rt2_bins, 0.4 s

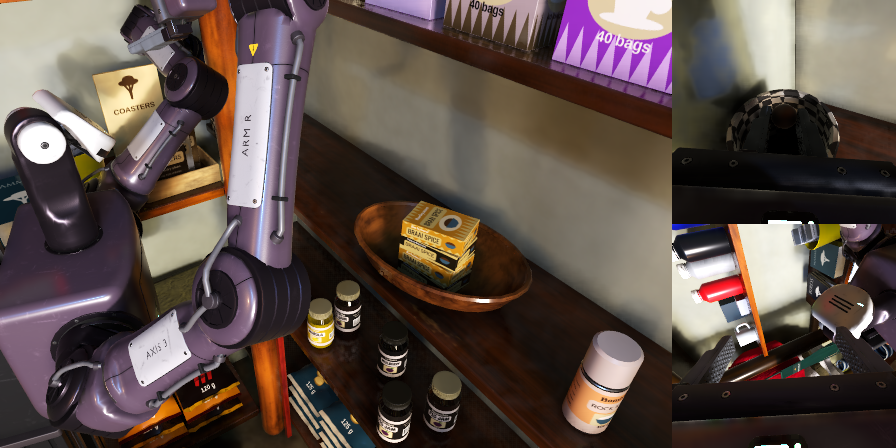R 202 -39 505, -57 72 -41, 13 -41 -90, 110. L 397 665 211, 70 59 -40, 60 -79 -13, 26. Camera 222 -690 616, 28 76 -58, 94 -34 0

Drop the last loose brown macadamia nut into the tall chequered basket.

0 128 128 128 128 128 128 0 128 128 129 128 128 128 162
